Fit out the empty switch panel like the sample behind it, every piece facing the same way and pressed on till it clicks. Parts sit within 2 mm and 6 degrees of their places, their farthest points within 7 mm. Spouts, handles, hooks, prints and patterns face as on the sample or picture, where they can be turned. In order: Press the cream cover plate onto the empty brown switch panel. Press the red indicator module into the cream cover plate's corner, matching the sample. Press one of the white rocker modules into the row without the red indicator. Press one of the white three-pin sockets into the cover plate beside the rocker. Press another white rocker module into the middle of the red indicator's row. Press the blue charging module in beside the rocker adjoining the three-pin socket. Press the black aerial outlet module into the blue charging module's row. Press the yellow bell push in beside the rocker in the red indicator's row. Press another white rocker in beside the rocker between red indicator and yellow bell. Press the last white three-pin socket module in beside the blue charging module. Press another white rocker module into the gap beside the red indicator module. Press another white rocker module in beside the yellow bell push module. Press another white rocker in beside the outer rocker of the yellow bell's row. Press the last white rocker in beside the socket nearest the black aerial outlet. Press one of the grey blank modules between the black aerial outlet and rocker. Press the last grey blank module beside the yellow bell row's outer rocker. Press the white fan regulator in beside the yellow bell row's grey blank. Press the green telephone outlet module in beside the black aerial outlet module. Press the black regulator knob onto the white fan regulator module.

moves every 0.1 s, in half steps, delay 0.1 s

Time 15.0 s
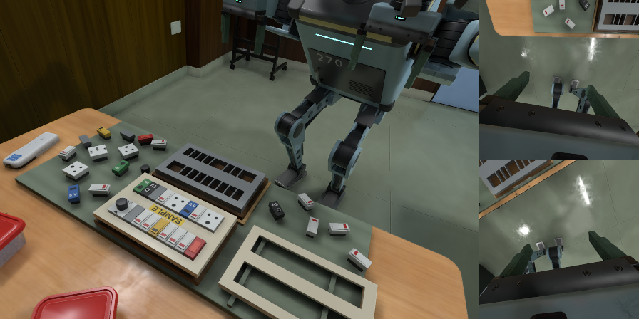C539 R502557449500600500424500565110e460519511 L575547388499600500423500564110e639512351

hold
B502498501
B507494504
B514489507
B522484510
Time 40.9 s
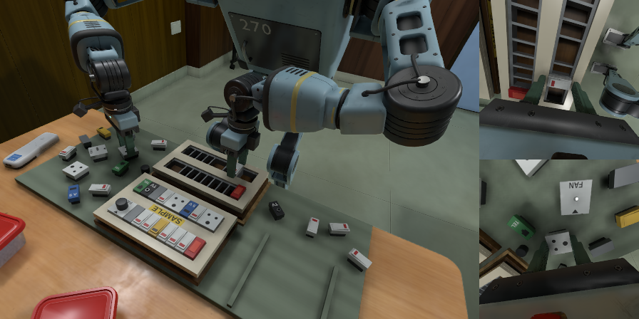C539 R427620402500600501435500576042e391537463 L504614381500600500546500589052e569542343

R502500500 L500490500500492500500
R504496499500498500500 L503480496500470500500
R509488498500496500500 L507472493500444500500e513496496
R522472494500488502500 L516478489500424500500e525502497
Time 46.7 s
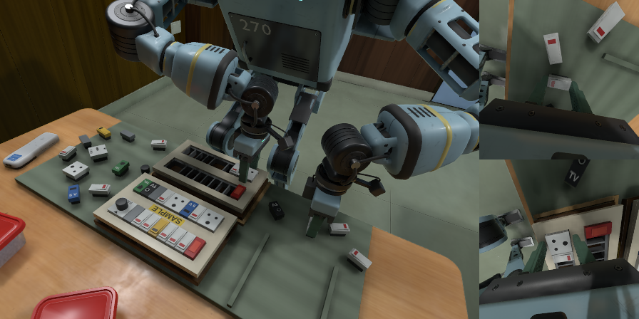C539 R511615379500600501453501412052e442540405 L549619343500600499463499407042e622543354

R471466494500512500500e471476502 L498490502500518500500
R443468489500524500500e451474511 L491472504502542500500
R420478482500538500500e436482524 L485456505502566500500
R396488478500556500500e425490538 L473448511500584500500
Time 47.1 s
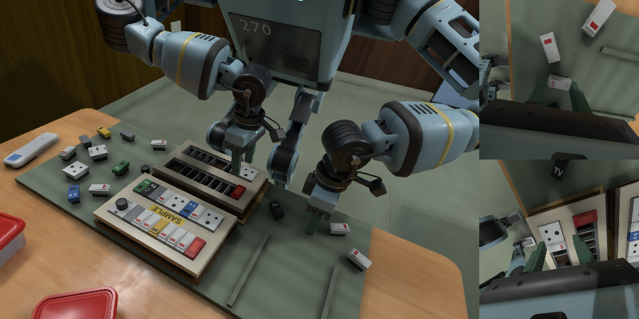C539 R505609377500600500444500417052e436536406 L548616343500600500448500415042e622542354

R383496475500570500500e421494548 L460446517500592500500
R377500474500580500500e425498551 L446460524500594500500
R375502474500588500500e433500552 L435476528500596500500
R373500473500594500500e441500552 L424488534502596500500
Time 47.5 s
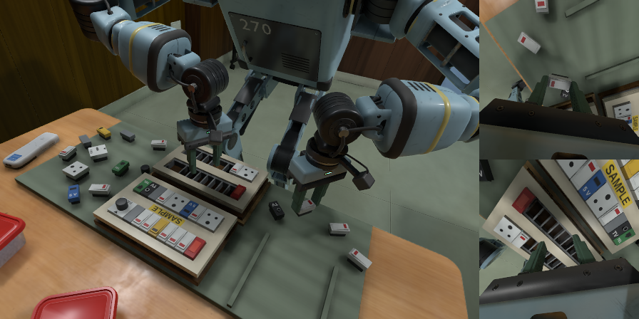C539 R480607373500600500411500454052e420534416 L540605347500600500406500465042e616539349

R375500474500594500500e450498549 L415496536502594500500
R375500474500594500500e457498545 L407500539500594500500
R375502474500594502500e466498540 L404500540500596502500
R375508474500590502500e475502534 L408500541500596502500
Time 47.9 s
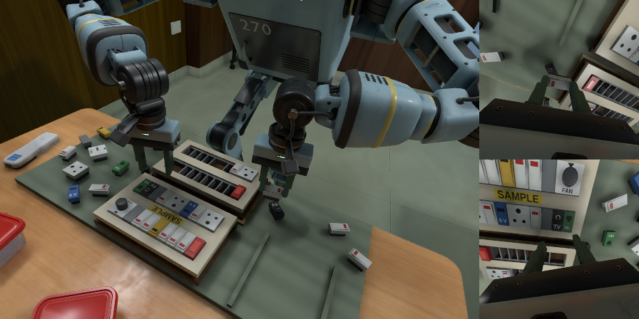C539 R456607368500600500401500515052e408534427 L524604354500600500404500527042e597541343

R377514474500586500500e483504525 L411500538500594502500
R380526477500574500500 L420500535500594500500
R388534476500562500500 L431500531500596500500e419486498
R412534481500544500500 L442500523500596502500e435482500
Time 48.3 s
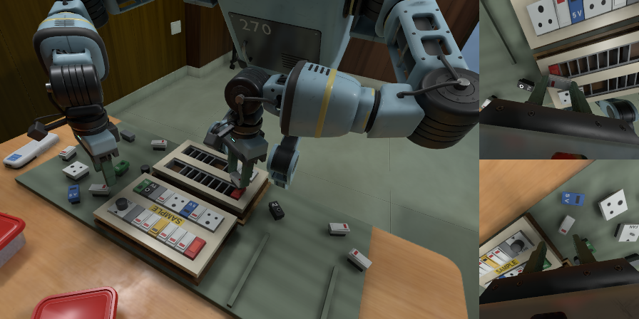C539 R426610362500600501436499577052e404535432 L503604363500600500453500588042e576541342

R436530485500530502500 L456502518500594502500e449484502
R463520489498516502500 L469504514500588500500
R483510495498506502500 L480504508500578500500
R494504499500502500500 L489504506502552502500
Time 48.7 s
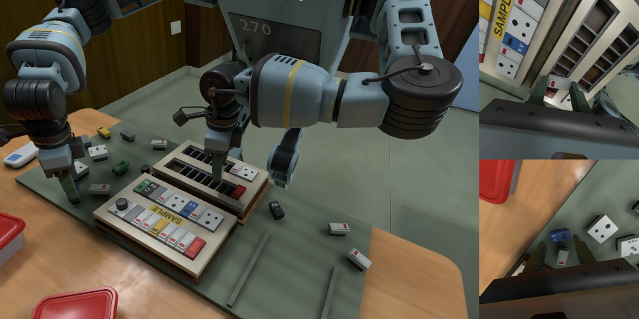C539 R410616359500600501458499591052e406538431 L492604368500600499521501598042e564537342

L495504503500528502500
L500502500500512500500
hold
hold
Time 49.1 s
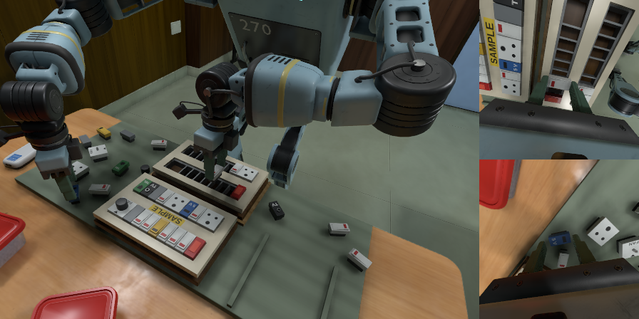C539 R410617359500600501459499591052e406538431 L491605368499600500546501589042e562537342

hold
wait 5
L500514500
L500524500
L500524502
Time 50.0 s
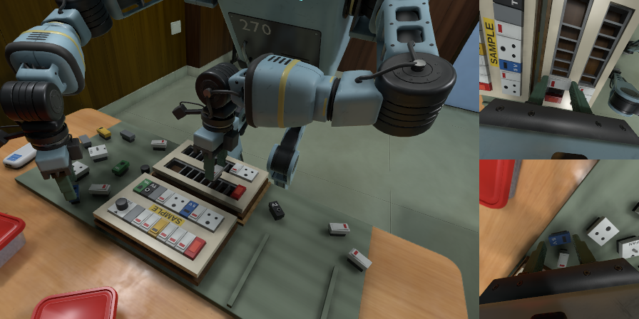C539 R410617359500600501459499591052e406538431 L491606368499600500546500589042e562537342

L500518500
L500516500
L500516500
L500520500
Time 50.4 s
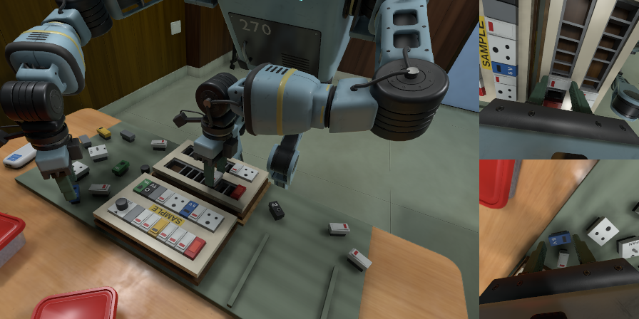C539 R410617359500600501459499591052e406538431 L491610368499600500546500589042e562540343

L500526500
L500534502e495510505
L500538502
L500538502
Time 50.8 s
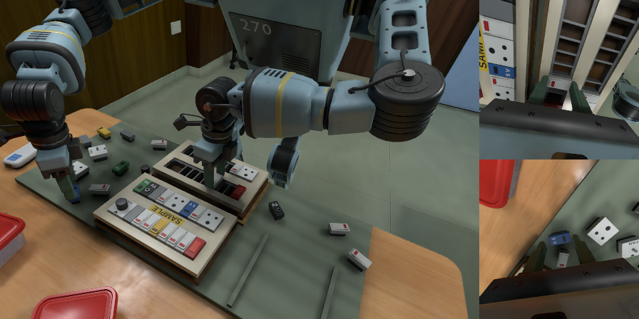C539 R410617359500600501459499591052e406538431 L491612368500600500546501589042e562540344

hold
hold
hold
R498514498 L500516500
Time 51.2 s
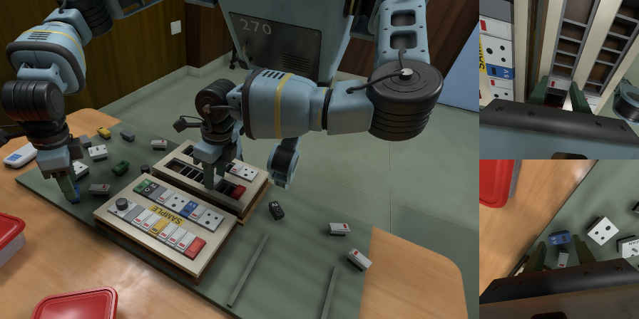C539 R410617359500600501459499591052e406538431 L491613368500600499546501589042e561541344

R498524500 L500504500
R500518500 L500502502
R500504500500500500479 L500502502500500500510
hold
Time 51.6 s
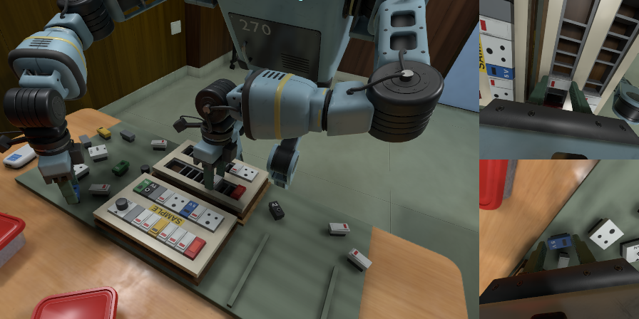C539 R410620359500600501459499591052e407540431 L491613368500600499546501589042e561541344

hold
hold
L500498500
L500494500
L502488498
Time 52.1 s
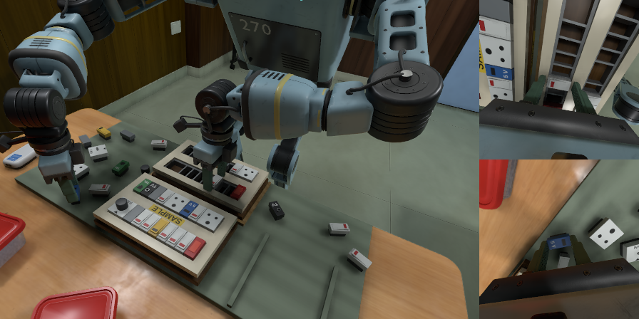C539 R410620359500600501459499591042e407540431 L491614369500600499546501589052e561541344

R500496500 L511474494500494500500
R500490500 L522460490500484500500
R504472501500498502500 L544460482500470500500
R509456504500492502500 L566472476500458500500
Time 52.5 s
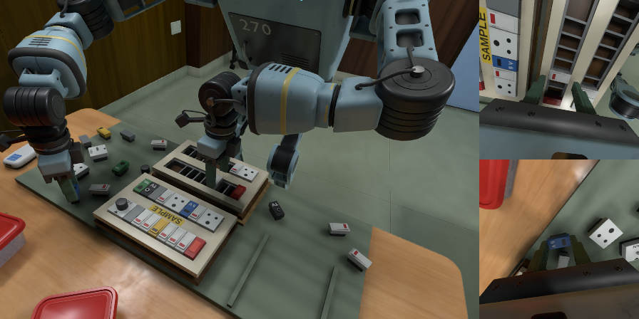C539 R410619359500600501459499591042e407540431 L493608367500600499541501591052e565538342

R527444507500482500500 L586496468500446500500e592494489
R546440515500472498500e479468512 L599522464502438500500e604502498
R573448522500454500500e484470511 L599538462502438500500
R594462531500436500500e491480504 L592542465500442498500
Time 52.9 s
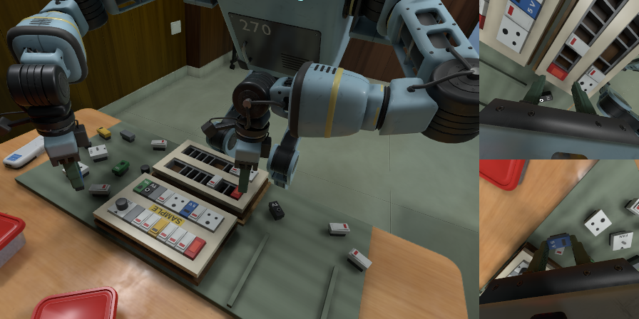C539 R415608360500600500447500585042e403534433 L511607361499600500504500600052e584537340

R611480536502422500500e501492496 L574540474500452498500
R617492537502412500500e509498485 L552532482500466500500
R623500536500406500500e517502477 L531518488500480500500
R623502538500406498500e525504468 L516510493500490500500
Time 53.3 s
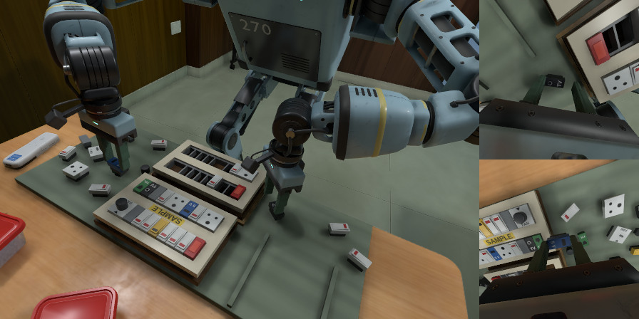C539 R438602367499600500410499544042e402531433 L527615355499600500468500595052e601539343

R623502538502406498500e532502461
R623500538502406500500e539502455
R621500538500408500500e546502450
R621502538500410500500e555504448
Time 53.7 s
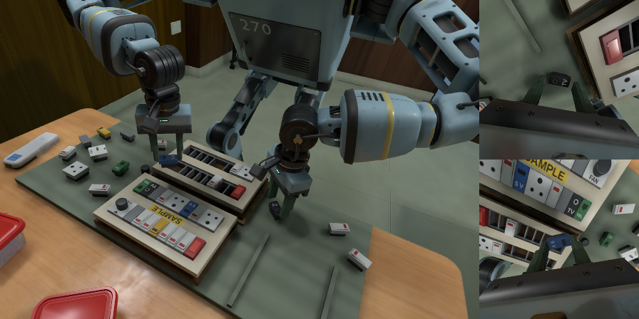C539 R465602375500600500404500474042e409532425 L529616354499600500464500593052e602539344

R615506535500418500500e561506449
R604510532502428500500e562508453
R581514526502446500500e554510464
R558518517500464498500e541512477
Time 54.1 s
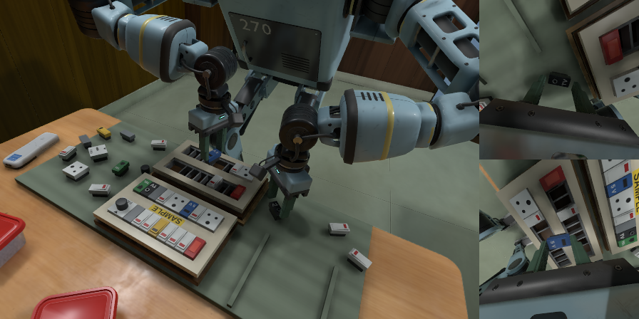C539 R490604383499600500437500422042e422533413 L529616354499600500464500593052e602539344

R533514510500480498500
R515508505500490500500
hold
R502502500
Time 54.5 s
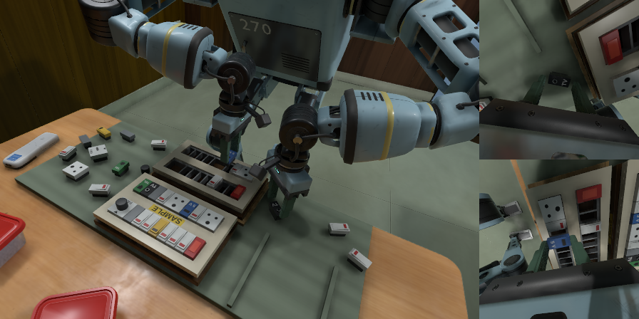C539 R499606386500600501453500412042e428535410 L529616354499600500464500593052e602539344

hold
hold
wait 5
R498512500
R498522500
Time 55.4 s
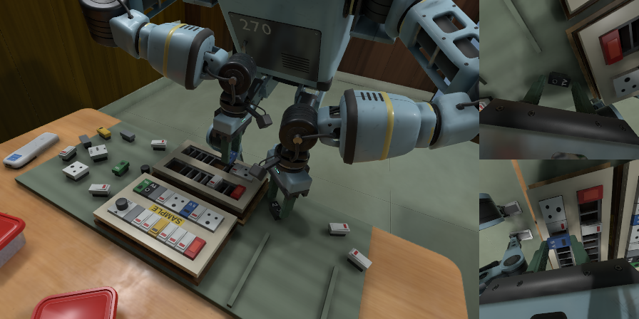C539 R499607386500600501453500412042e429535410 L529616354499600500464500593052e602539344

R500524500
R500518500
R500516500
R500516500
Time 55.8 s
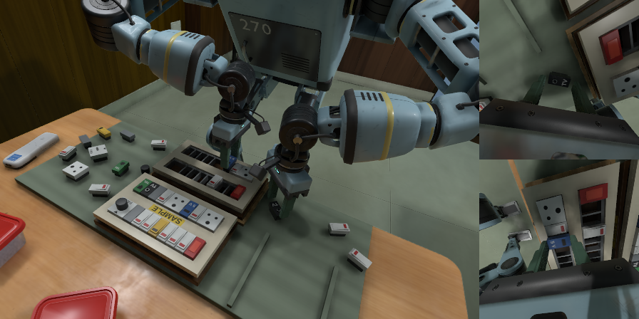C539 R499611386499600501453500412042e429538410 L529616354499600500464500593052e602539344

R500520500
R500528500
R500534500
R500538500
